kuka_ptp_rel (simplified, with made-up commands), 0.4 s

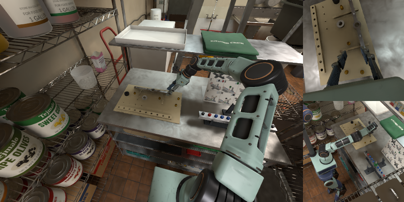R joints 24 63 50 74 -17 54 -76, 635 172 93, -1 49 -87, 100 0 -1, 54. Torso joints 424. Base. Camera -4 153 678, 65 16 -75, 24 -97 0

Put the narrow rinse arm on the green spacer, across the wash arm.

PTP_REL {A1 -9.16, A2 7.92, A3 1.30, A4 -11.90, A5 2.01, A6 -0.21, A7 0.41}
